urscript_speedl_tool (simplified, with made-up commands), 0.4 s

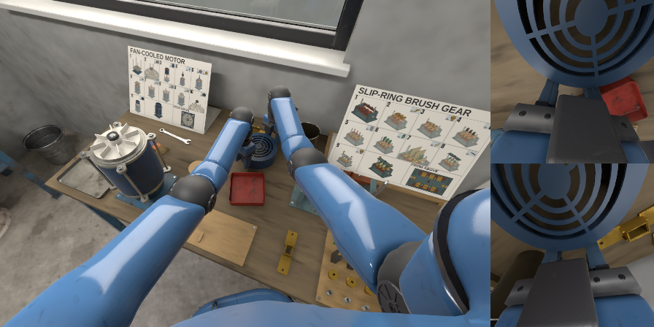R 119 684 649, 0 100 1, -68 -1 74, 43. L -11 685 530, 0 100 0, 68 0 -74, 43. Base. Head -13 53. Camera 713, 0 80 61, 100 0 0

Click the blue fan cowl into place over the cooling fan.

right: speedl(in_tool([0.005, 0.000, -0.026, 0.00, 0.00, 0.00]), a=5)
right: rq_move(139)
left: speedl(in_tool([0.005, -0.001, -0.027, 0.01, -0.01, 0.00]), a=5)
left: rq_move(140)
set_base([0.000, 0.000, 0.000])
set_head([0.00, 0.00])
